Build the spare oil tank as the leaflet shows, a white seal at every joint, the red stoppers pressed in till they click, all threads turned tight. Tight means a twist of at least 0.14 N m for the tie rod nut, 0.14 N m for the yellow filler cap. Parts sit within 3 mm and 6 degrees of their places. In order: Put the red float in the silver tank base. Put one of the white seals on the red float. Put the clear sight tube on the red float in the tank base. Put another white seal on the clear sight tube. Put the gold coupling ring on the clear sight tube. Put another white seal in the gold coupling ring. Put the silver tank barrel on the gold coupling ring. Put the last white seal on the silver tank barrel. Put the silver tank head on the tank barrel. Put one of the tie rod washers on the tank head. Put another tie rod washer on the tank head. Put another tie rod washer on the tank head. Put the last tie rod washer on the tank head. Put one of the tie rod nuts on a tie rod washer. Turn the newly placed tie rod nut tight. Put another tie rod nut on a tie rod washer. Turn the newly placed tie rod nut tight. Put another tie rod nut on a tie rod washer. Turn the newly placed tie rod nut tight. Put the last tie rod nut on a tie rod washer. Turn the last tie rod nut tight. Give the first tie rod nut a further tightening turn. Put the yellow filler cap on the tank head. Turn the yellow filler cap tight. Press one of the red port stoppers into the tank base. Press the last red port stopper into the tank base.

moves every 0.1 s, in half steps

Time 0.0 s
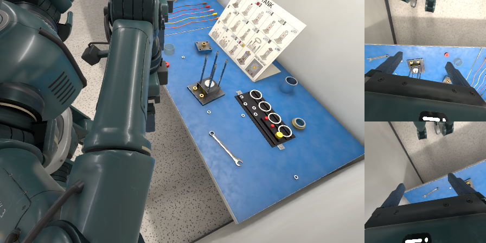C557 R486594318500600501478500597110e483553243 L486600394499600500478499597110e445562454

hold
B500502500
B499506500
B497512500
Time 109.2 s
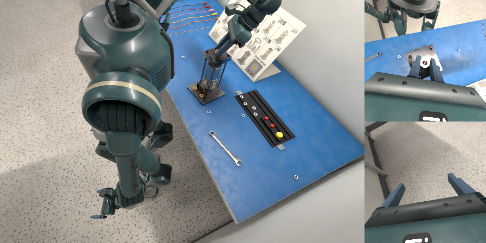C557 R410776297418557502502500600110e470671287 L541616402450586501502500600022e533567468

L500508500
hold
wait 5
L499496502
hold
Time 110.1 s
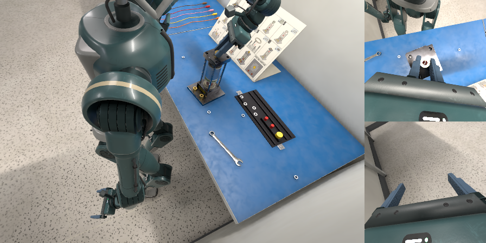C557 R410776297418557502502500600110e470671287 L541617402450586501502500600022e533567468

hold
hold
L500506500
L500512500
L500518500
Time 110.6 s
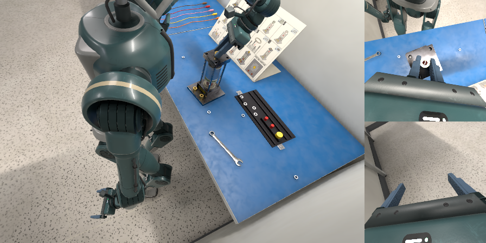C557 R410776297418557502502500600110e470671287 L540618402450586501502500600022e534568468

L500516500
L502514501
L502514501
L499518502
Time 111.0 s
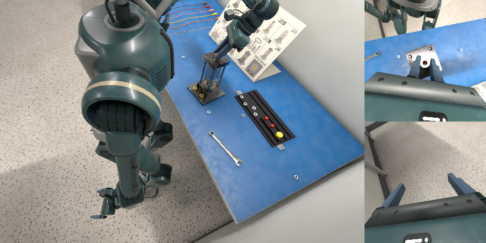C557 R410776297418557502502500600110e470671287 L541620402449586500502501600022e534569469

L499522502
hold
hold
hold
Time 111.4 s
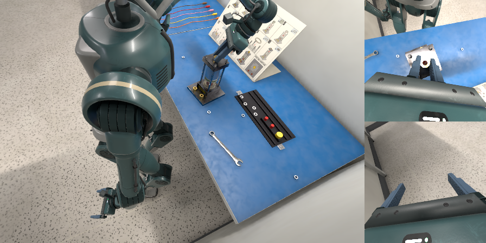C557 R410776297418557502502500600110e470671287 L541623402450586501502500600022e534570469

hold
L499502502500500500511
hold
hold
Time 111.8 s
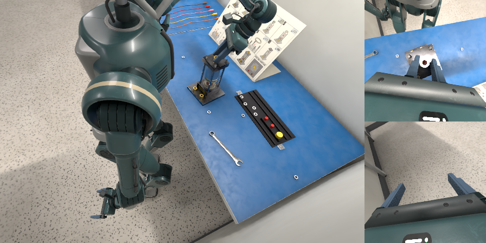C557 R410776297418557502502500600110e470671287 L540623403450587501502500600033e534570469

hold
hold
hold
L501478498e495484496
L507458500500500497487
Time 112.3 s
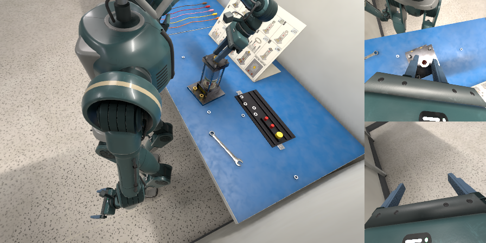C557 R410776297418557502502500600110e470671287 L541620403450587501502500600033e534569469

L536456502500496493500
L568474504501492486500
L595502498500490480500e514496475
L605528488500490477500e521502466
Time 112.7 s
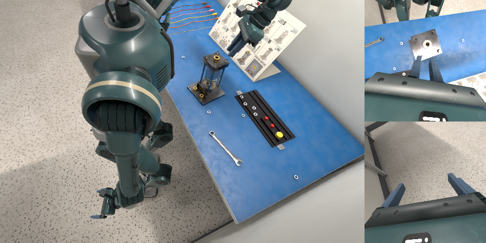C557 R410776297418557502502500600110e470671287 L556617402460592499496500600020e535567466

L603550478501490476500
L592566470503488477500
L581578464503488477500
L569586460502488474500
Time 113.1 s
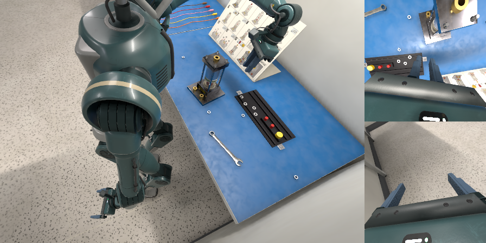C557 R410776297418557502502500600110e470671287 L574631396475597497488500599020e541571457

L556594457502490474500e525526461
L544600456504490475500e523526460
L531602456504488475500e522530462
L517598458503488477500e517526465
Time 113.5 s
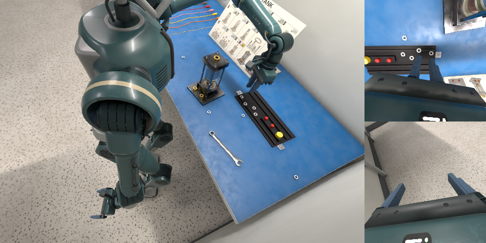C557 R410776297418557502502500600110e470671288 L582651387492600499480499598020e546577449

L506582466502492481500e512520471
L501558476503494487500e509516479
L500530487
L498510496500500497500
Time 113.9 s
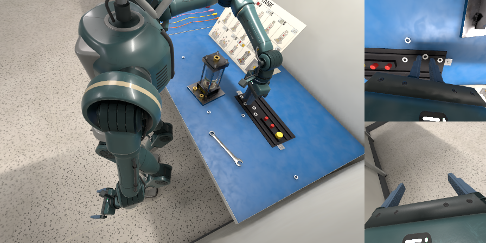C557 R410776297418557502502500600110e470671287 L582661383500600500476500597020e548580444

hold
hold
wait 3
L502514501
L502528501
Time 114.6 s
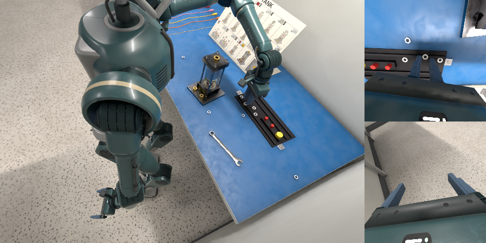C557 R410776297418557502502500600110e470671287 L582661383500600500477500597020e548581444

L500530500
L501522498
L501512498
L500506500
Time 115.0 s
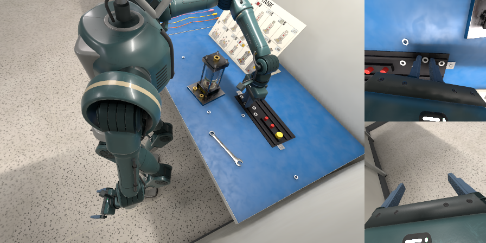C557 R410776297418557502502500600110e470671287 L582666383500600500477500597020e549583444

L500506500500500500491
hold
hold
hold
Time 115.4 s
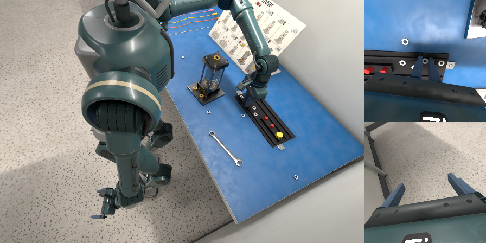C557 R410776297418557502502500600110e470671288 L583666383500600500477500597014e549583444

hold
L500506500500500500497
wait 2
L497486500
L494464501
L486436502
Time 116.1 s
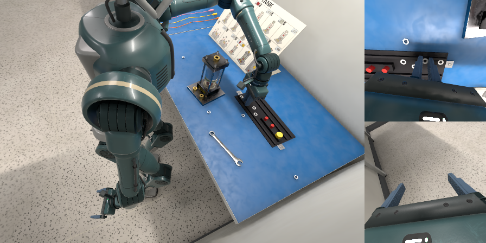C557 R410776297418557502502500600110e470671287 L582663383500600500477500597014e548581444

L475420506
L467410507
L463408509499500502500e474446528
L458410508e470446525
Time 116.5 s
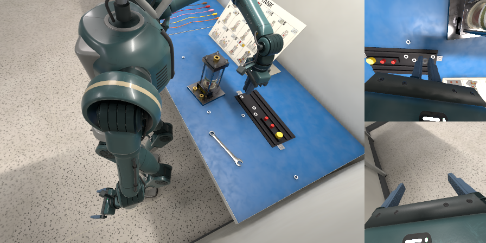C557 R410776297418557502502500600110e470671287 L576645384501600500477500597014e544571450

L454412510e469450527
L447416512500502500500e468456528
L441420515e466458532
L431430517e463462532
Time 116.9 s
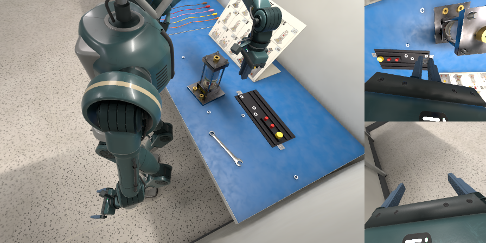C557 R410776297418557502502500600110e470671287 L565627387501600500478501597014e537561456

L424442520500502503500e462466533
L416460521
L413476521
L427492519
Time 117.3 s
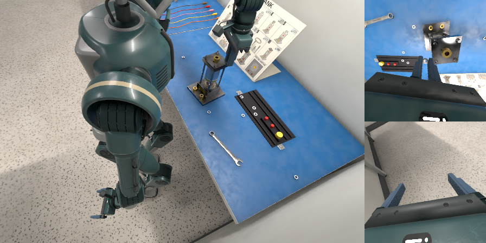C557 R410776297418557502502500600110e470671287 L549618391501600500479500598014e529556464

L449502514
L475504506
L492502501
hold
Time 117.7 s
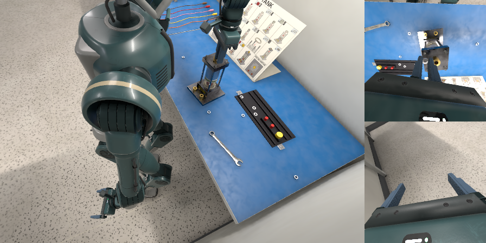C557 R410776297418557502502500600110e470671287 L542618393500600500479500598014e527555467

hold
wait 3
L492508497
L486516492500498500500
L488518493
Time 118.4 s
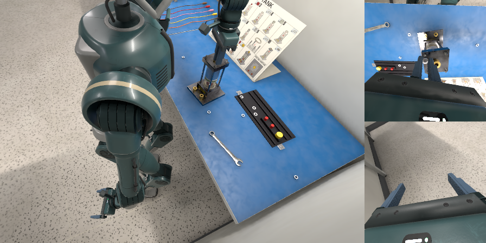C557 R410776297418557502502500600110e470671287 L540619393500600500478500598014e527555466

L494514498
L500512500
L500512500
L500514500e500498497
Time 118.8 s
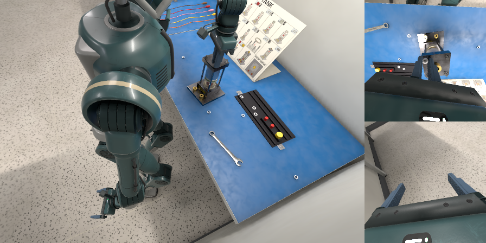C557 R410776297418557502502500600110e470671287 L540622392500600500478500597014e528556466

L500514500
L500508500
L500504500
hold
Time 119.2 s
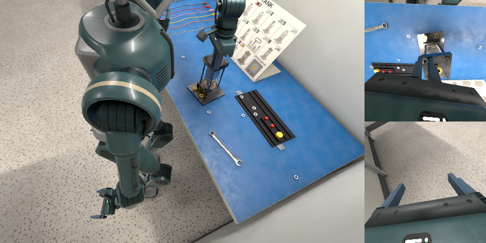C557 R410776297418557502502500600110e470671287 L540624392500600500478500598014e528556465

hold
L500500500500498500508
hold
L500500500500500500500
